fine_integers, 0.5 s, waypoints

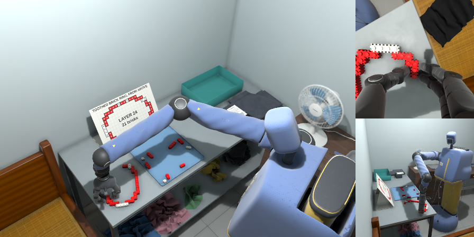R 778 334 805, 1 0 -100, 67 74 0, 23, tips 0 -24 176, 15 22 179, -15 22 178. Base. Camera -61 921 2320, 41 -59 -69, -80 -60 3
77791,33412,80455,11289,29259,34,2322,0,-2371,17635,1517,2224,17860,-1517,2178,17798,0,0,0

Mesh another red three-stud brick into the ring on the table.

77802,33243,82793,11290,29262,38,2345,0,-2378,17627,1517,2239,17855,-1517,2197,17792,4,3,-1
